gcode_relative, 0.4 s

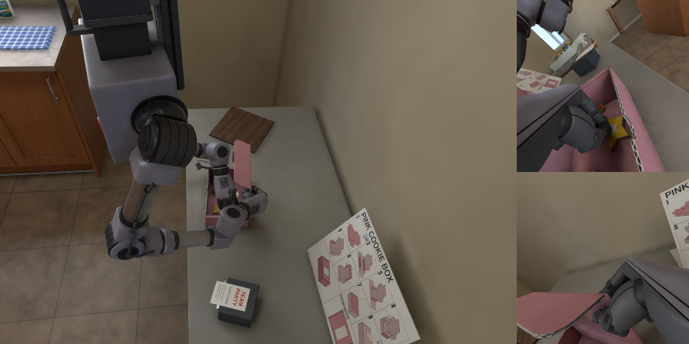R 330 -65 196, 17 87 -46, 97 -22 -5, 2, tips 13 29 124, 20 46 124, 5 46 125, -12 43 56, -28 40 51. L 239 11 28, 3 -10 -99, 13 99 -9, 0, tips 14 -47 122, 21 -50 125, 5 -47 124, -12 -42 58, -28 -39 52. Base. Camera -27 -800 1252, 29 58 -76, 93 -36 8

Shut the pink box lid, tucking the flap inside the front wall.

T1 G91 G1 X0.0 Y0.0 Z0.0 A0.0 B0.0 C0.0 S0.0
T2 G91 G1 X3.8 Y-4.3 Z6.2 A-2.1 B-1.5 C1.5 S0.0
T2 M100 (thumb) -2.9 15.0 11.6
T2 M100 (index) 1.0 -9.3 6.4
T2 M100 (middle) 0.0 -8.0 6.6
T2 M100 (ring) -0.2 -1.4 -2.7
T2 M100 (little) -0.3 -1.6 -2.6
